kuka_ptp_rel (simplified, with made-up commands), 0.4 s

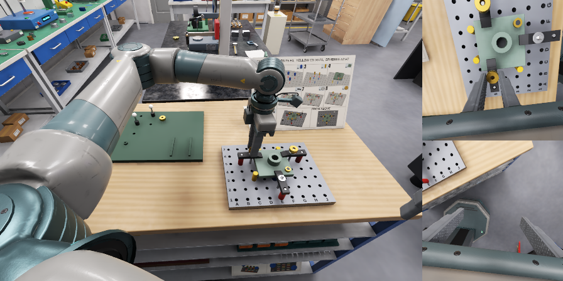R joints 103 55 -84 129 -74 98 -105, 453 -261 223, 0 0 -100, 0 -100 0, 128. L joints 89 35 -90 109 -91 90 -161, 569 146 97, 0 0 -100, -82 -58 0, 27. Torso joints 717. Base. Head 31 45. Camera 126 41 575, 60 36 -71, 51 -86 0

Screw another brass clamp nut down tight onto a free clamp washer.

L: PTP_REL {A1 0.02, A2 0.00, A3 0.00, A4 0.06, A5 -0.01, A6 0.01, A7 0.05}
L: GRIP(41.6)
